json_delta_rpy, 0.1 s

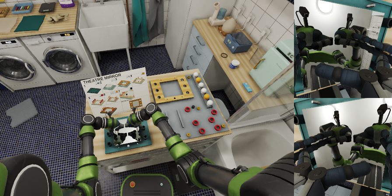R 442 118 82, -9 40 -91, 18 -89 -41, 35, tips 0 26 116, 12 79 145, -12 79 145. L 434 161 80, 9 -41 -91, 18 -89 42, 35, tips 0 -27 116, 12 -79 145, -12 -79 145. Base. Head 0 57. Camera 103 1 968, 54 0 -84, 0 -100 0

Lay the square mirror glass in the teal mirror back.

{"right": {"position": {"x": -0.1, "y": -0.1, "z": -3.9}, "grip": 0.16}, "left": {"position": {"x": -0.2, "y": -0.1, "z": -4.7}, "grip": 0.16}}
